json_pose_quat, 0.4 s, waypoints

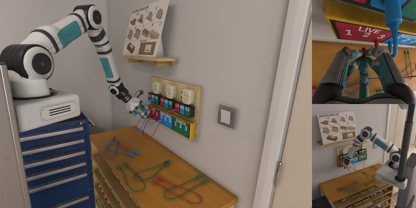R 689 -5 199, 48 -47 -74, -86 -39 -32, 17, tips 0 -18 147, 17 -6 147, 4 9 144, 12 -17 94, -10 -1 144. Camera -250 -697 593, 81 53 -26, 55 -84 2
{"arm": {"position": [0.689, -0.005, 0.199], "rotation": [0.050, 0.753, -0.550, 0.359], "gripper": 0.017, "thumb": [0.000, -0.018, 0.147], "index": [0.017, -0.006, 0.147], "middle": [0.004, 0.009, 0.144], "ring": [0.012, -0.017, 0.094], "little": [-0.010, -0.001, 0.144]}}

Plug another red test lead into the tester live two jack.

{"arm": {"position": [0.690, -0.006, 0.199], "rotation": [0.046, 0.750, -0.542, 0.378], "gripper": 0.013, "index": [0.018, -0.006, 0.147], "middle": [-0.002, 0.003, 0.140], "little": [-0.003, 0.004, 0.139]}}
